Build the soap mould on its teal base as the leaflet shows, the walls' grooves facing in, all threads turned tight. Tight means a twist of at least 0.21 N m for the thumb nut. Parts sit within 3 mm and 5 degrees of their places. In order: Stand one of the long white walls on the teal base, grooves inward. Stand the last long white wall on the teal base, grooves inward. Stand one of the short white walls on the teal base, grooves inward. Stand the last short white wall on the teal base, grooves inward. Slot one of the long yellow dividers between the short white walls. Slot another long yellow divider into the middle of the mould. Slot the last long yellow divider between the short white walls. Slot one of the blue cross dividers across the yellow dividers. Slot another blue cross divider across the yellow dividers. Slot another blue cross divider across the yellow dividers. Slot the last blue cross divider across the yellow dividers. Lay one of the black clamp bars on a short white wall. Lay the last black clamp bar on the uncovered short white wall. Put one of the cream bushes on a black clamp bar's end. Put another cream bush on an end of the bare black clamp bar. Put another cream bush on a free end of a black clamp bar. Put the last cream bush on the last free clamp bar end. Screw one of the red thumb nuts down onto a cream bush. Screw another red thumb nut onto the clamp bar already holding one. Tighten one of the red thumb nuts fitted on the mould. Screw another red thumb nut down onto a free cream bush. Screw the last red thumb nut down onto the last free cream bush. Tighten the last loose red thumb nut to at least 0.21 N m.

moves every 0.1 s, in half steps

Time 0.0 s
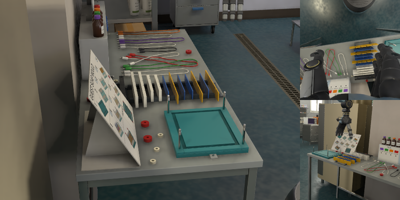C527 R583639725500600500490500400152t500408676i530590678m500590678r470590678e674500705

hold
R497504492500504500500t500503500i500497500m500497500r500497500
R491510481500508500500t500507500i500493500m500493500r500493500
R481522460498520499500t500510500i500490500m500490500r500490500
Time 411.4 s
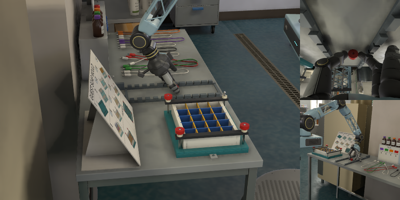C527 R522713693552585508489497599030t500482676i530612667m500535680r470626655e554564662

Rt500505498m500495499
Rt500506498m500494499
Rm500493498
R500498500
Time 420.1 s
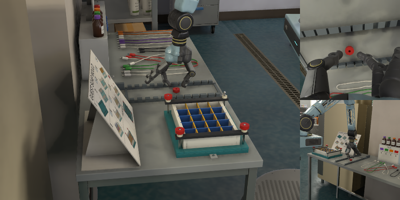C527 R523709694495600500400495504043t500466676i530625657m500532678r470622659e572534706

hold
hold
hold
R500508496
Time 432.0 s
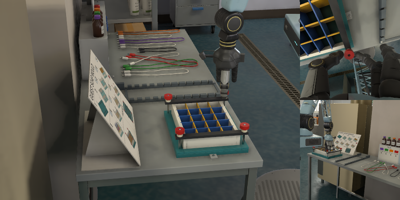C527 R567693641501600505511495599034t500468676i530596676m500526678r470601674e602514647

R500500500499384502500t500501500i500509495m500502500r500508495e488496534
R500500500499384502500i500517491r500514491
R500500500500384500500i500521487r500514491
R500498500500384500500i500518487r500514490
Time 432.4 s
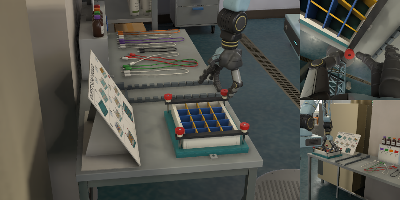C527 R567693641497600504435495576036t500469676i530612667m500528678r470612667e600513653

R500498500500384500500i500510491r500511491
R499500502500384500500i500510492r500508493e478500552
R499500502500384500500
R499500502500384500500r500505496
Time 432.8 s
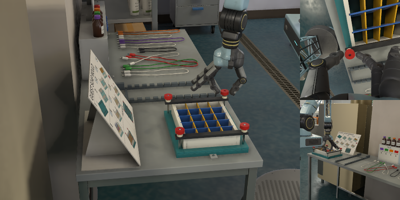C527 R567693641495600501400495504035t500469676i530620661m500528678r470620661e596513663

R500500500498386499500i500505496
R502500501498388499500
R499500502500388500500i500502498
R499500502500392500500e465520581
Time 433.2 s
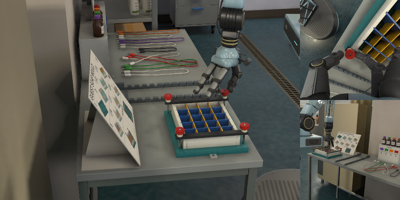C527 R567693641496600497428495431035t500469676i530624657m500528678r470625657e591514676

R501500498500396500500
R499502502498402499500
R499502502498404499500
R500500500500406500500e468532578
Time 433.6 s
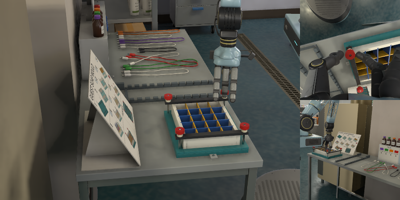C527 R567693641500600495490495401035t500469676i530625657m500528678r470625657e584519691

R500500500500408500500
R500500500500408500500
R500502500500408500500
R500500500500406500500
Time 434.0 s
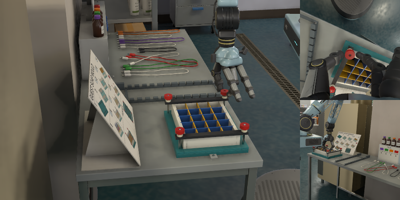C527 R567693641503600496552495415035t500469676i530625657m500528678r470625657e579526704

R500500500500406500500e475538553
R500500500500408500500
R500502500500408500500
R500500500500418500500
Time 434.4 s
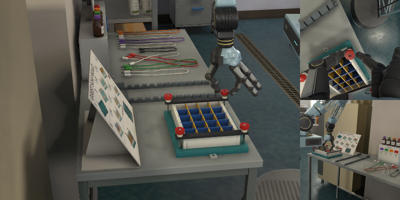C527 R567693641505600498593495464035t500469676i530625657m500528678r470625657e575533713

R500500500500432500500e485526526
R499500502500456500500
hold
hold
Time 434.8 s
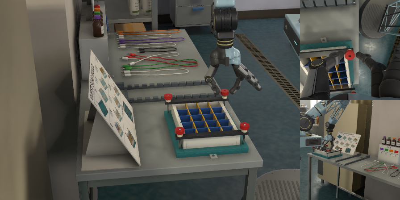C527 R567693641506600500600494498035t500469676i530625657m500528678r470625657e572537717

Rm500499500
R502500501t500503500m500496500
R502500501500502500500t500505500m500495500
R500500500500504500500m500495500
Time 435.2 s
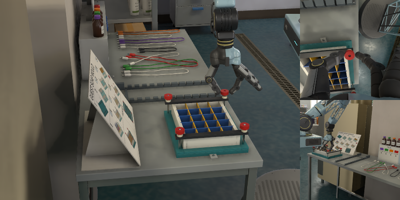C527 R567693641505600500600495497031t500471676i530625657m500525678r470625657e573537717

R500500500500510500500t500499500m500495500
R500500500500532500500t500501500m500499500
R502500501500556500500t500506498i500498502m500491497r500498502
R501500498500578500500t500512497i500493506m500484494r500494505e515474474
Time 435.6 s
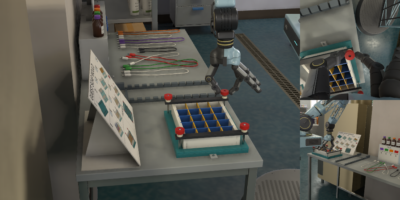C527 R567693641505600499597495476028t500472676i530624657m500523678r470625657e574534714

R500500500500588500500t500515495m500478491r500493506
R500498500500592500500i500492506r500493506
R500498500500594500500t500514495i500492506m500478491r500492506
R498498499500594500500i500492506r500492506e524466454
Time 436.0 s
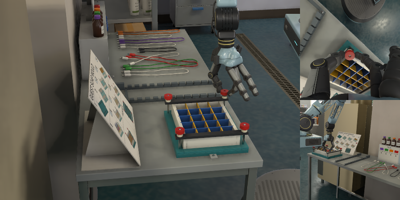C527 R567693641503600496564495424025t500474675i530615665m500523678r470617664e578528706

R498498499500594500500i500492505r500492506
R498498499500594500500i500492505r500492505
R498498499500594500500i500492505
R497498501500594500500i500492505r500497502
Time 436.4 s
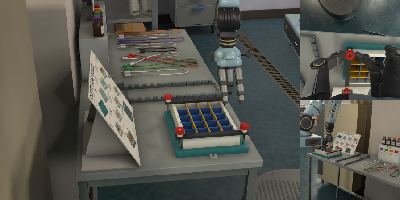C527 R567693641501600495504495400025t500474675i530606671m500523678r470606671e583521695

R497498501500594500500i500493504r500495502
R497498501500594500500
R497498501500596500500e528478436
R498498504500600500500i500498501r500495503
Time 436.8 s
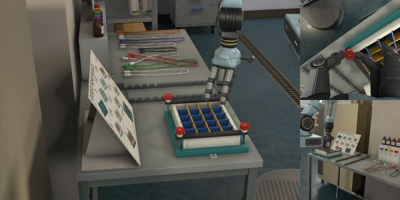C527 R567693640498600496442495419025t500474675i530599675m500523678r470601673e588516681

R498498504500606500500r500494503
R498498504502612501500
R498498504503616499500
R500498504501618498500
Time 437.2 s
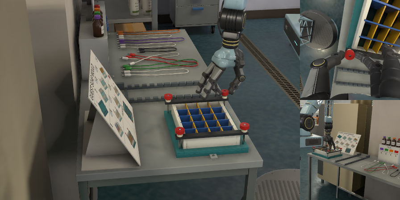C527 R567693640495600499402495482025t500474675i530598675m500523678r470595676e594513667

R499498506500618500500
R502498505502618501500e521498450
R502498505503618499500
R502500505501618498500
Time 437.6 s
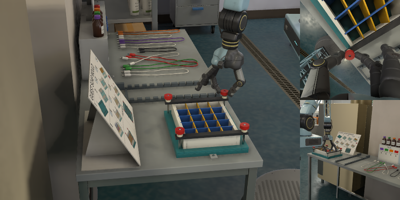C527 R566693640496600503420495559025t500473675i530598675m500522678r470595676e598513658

R504500506501618498500
R505500504501618498500
R505500504501618498500
R505498504501616498500
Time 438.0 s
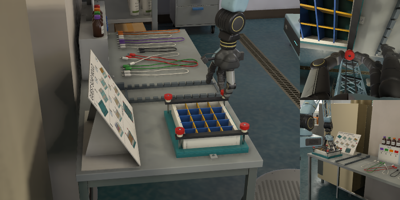C527 R566693641499600504479496598025t500473675i530598675m500522678r470595676e600514651

R505500503503616499500
R505500503501618498500
R505500503501618498500
R505500503501606498500e510504478
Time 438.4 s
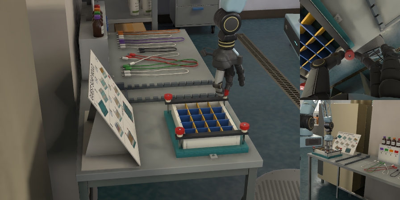C527 R566693641503600503565495576025t500473675i530598675m500522678r470595676e602515644

R504498500501584498500
R504498500500554500500
R504498500500524500500
hold
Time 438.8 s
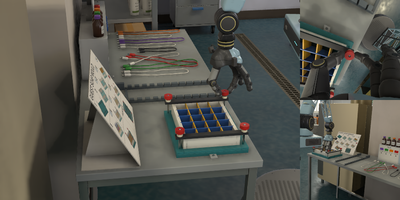C527 R567693641504600502591495542025t500473675i530598675m500522678r470595676e604515642

R503500499501500498500
hold
hold
R504498500500496500500t500511497m500484495
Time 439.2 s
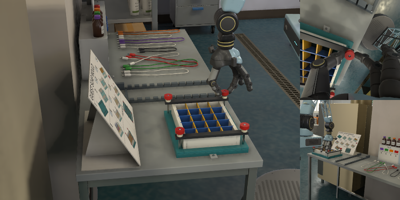C527 R567693641505600502591495541025t500473675i530598675m500522678r470595676e604515641

R504498500500494500500t500504499m500494498
Rt500499500m500501500
R503500499499490497500
R503500499499468497500m500501500
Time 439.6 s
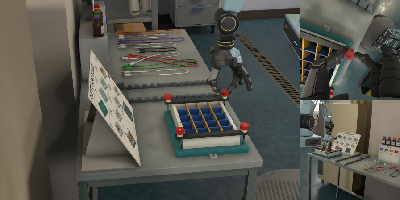C527 R567693641504600502589495545029t500471676i530598675m500523678r470595676e604515642

R502500501500440500500t500500499
R502500501500412500500t500498500m500502500
R502500501500394500500t500497500
R500500500500384500500
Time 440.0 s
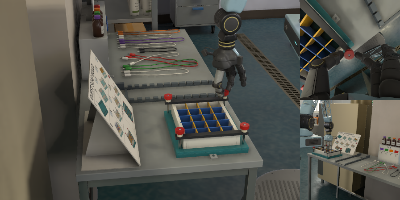C527 R567693641503600504553495585032t500469676i530598675m500525678r470595676e603515645

R500498500500382500500
R500498500500384500500t500501500i500512493m500503500r500513493
R500500500500384500500i500516490r500519489
R499500502500384500500i500516490r500519488
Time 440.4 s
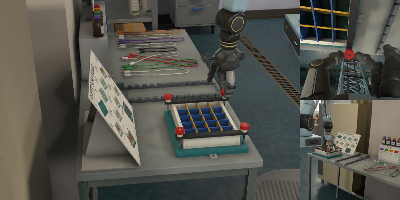C527 R567693641500600505484495599035t500469676i530603672m500527678r470601673e601514650

R500500500499384502500i500515489r500516489
R500500500498384499500i500512491r500512491
R502500501498384499500i500508493r500508493
R499500502500384500500i500504496r500504496e477500553
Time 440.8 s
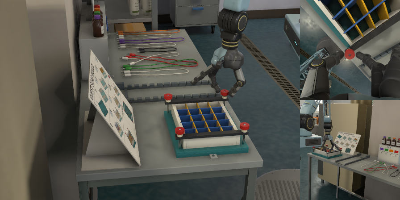C527 R567693641496600502412495547035t500469676i530622659m500528678r470622659e598513657

R502500501500384500500i500502498
R500500500500384500500r500502499
R499500502498384499500
R500500500498386499500
